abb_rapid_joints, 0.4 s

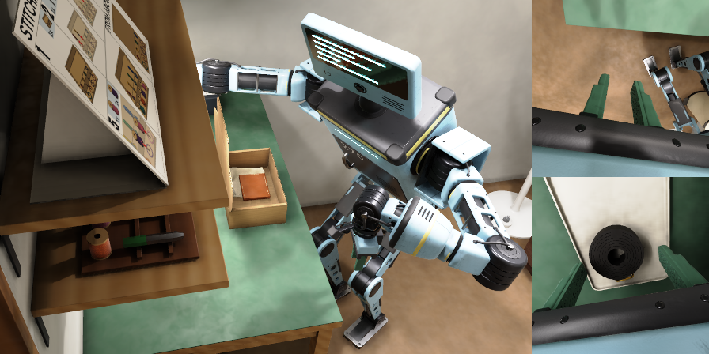R joints 118 53 -66 28 71 -95 -78, 571 -663 54, 2 -1 -100, 78 -63 2, 96. L joints 129 58 -82 127 101 -98 33, 411 244 113, 0 0 -100, -60 -80 0, 30. Torso joints 312. Base. Camera 1229 753 1255, -50 -53 -68, -76 65 5
T_ROB_R: MoveAbsJ [118.2,52.5,-66.5,27.9,71.3,-94.9,-77.6], vmax, fine, tool0;
T_ROB_R: g_MoveTo 95.6;
T_ROB_L: MoveAbsJ [129.3,58.2,-82.2,126.8,100.7,-98.4,32.9], vmax, fine, tool0;
T_ROB_L: g_MoveTo 30.0;
Set_torso [312.3];
Set_base [0.0,0.0,0.0];

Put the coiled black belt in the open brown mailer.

T_ROB_R: MoveAbsJ [117.7,52.6,-66.3,28.2,71.4,-94.5,-77.3], vmax, fine, tool0;
Set_base [0.1,0.2,0.0];
